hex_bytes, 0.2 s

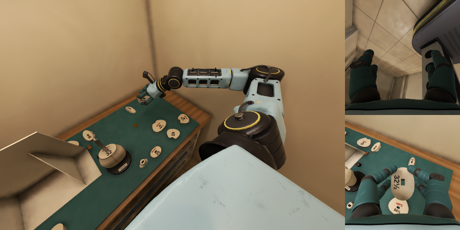R -156 404 459, -76 62 19, 26 2 97, 19, tips 19 -18 130, 19 17 129, -19 32 131, -19 -32 131. L -109 974 -375, 39 90 -21, 8 19 98, 112, tips 19 66 131, 19 -66 131, -19 -66 131, -19 66 131. Base. Head -46 50. Camera 1479, 0 77 64, 100 0 0

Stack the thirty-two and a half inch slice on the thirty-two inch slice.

9315F27C194A7E36F0D45800800800800800800800800800800800800800800800800800800000800800800800800800800800800800800800800800800800800
